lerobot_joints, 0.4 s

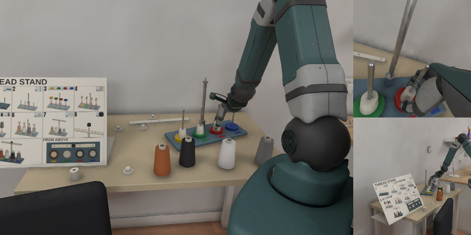R joints 45 29 128 -18 28, 438 -335 837, 28 12 -95, 39 -92 0, 33, tips 15 23 124, 24 71 125, 7 71 125. Torso joints 580. Base. Camera 22 497 1309, 54 -72 -44, -79 -61 3
{"j1.pos": 44.9, "j2.pos": 29.1, "j3.pos": 128.0, "j4.pos": -17.6, "j5.pos": 28.4, "grip.pos": 35, "thumb_x.pos": 14.9, "thumb_y.pos": 22.8, "thumb_z.pos": 123.8, "index_x.pos": 24.0, "index_y.pos": 70.7, "index_z.pos": 125.1, "middle_x.pos": 6.6, "middle_y.pos": 71.4, "middle_z.pos": 125.2, "t1.pos": 580.4, "forward.pos": 0.0, "left.pos": 0.0, "turn_left.pos": 0.0}

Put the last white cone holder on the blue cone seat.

{"j1.pos": 44.7, "j2.pos": 22.4, "j3.pos": 128.3, "j4.pos": -11.2, "j5.pos": 28.5, "grip.pos": 35, "thumb_x.pos": 15.0, "thumb_y.pos": 22.4, "thumb_z.pos": 123.9, "index_x.pos": 23.9, "index_y.pos": 70.6, "index_z.pos": 125.0, "middle_x.pos": 6.6, "middle_y.pos": 71.3, "middle_z.pos": 125.4, "t1.pos": 580.5, "forward.pos": -0.1, "left.pos": 0.0, "turn_left.pos": 0.0}
